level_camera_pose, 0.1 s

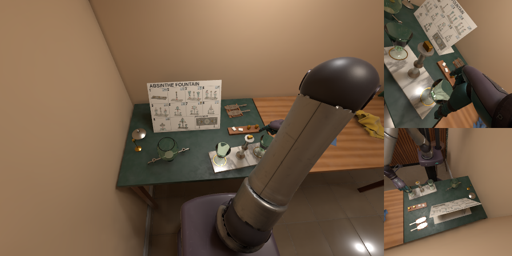R 381 632 421, -1 100 0, -57 0 82, 71, tips 15 -12 123, 15 105 124, 6 43 75, -10 41 66, -21 40 59. Base. Camera 796, 0 79 61, 100 0 0
R595658355499600500443500582071t500500500i500500500m500500500r500500500l500500500 B500500500

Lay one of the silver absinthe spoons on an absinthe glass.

R595656359499600500443500582053t500513501i500486500
